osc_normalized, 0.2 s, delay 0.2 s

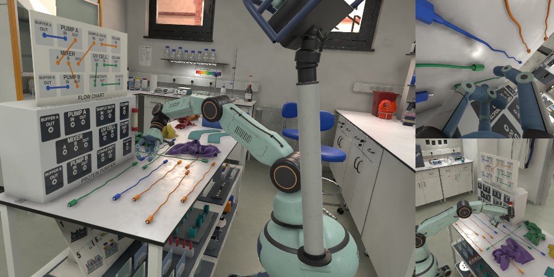R 574 -86 41, -6 69 -73, -5 72 69, 38, tips 0 28 102, 23 13 147, -23 13 146. Base. Camera 10 928 455, 27 -93 -25, -95 -29 8

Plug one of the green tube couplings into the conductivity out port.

[0.006, -0.008, -0.049, 0.000, 0.000, 0.000, 0.46, 0.000, 0.000, 0.000, 0.000, 0.000, 0.000, 0.000, 0.000, 0.000, 0.000, 0.000, 0.000]
